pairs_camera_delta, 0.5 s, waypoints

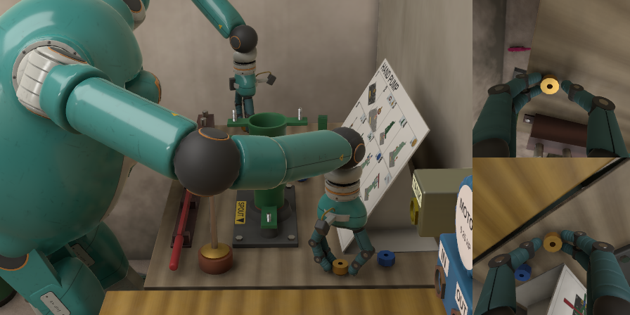R 192 195 1267, 5 90 44, -84 -20 51, 29, tips 0 -24 145, 12 23 146, -12 23 146. L 28 -92 1868, 4 89 45, 21 43 -88, 30, tips 0 24 145, 12 -23 146, -12 -22 146. Base. Camera 757, -4 -90 -44

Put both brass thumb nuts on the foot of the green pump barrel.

R: position x=+0 y=+0 z=+0 grip=-9 thumb thumb_x=+0 thumb_y=+4 thumb_z=+0 index index_x=+0 index_y=-6 index_z=+0 middle middle_x=+0 middle_y=-6 middle_z=+0 | L: position x=+0 y=+0 z=+0 grip=-11 thumb thumb_x=+0 thumb_y=-4 thumb_z=+1 index index_x=+0 index_y=+7 index_z=+1 middle middle_x=+0 middle_y=+4 middle_z=+0 | base forward=+0 left=+0 turn_left=+0.0
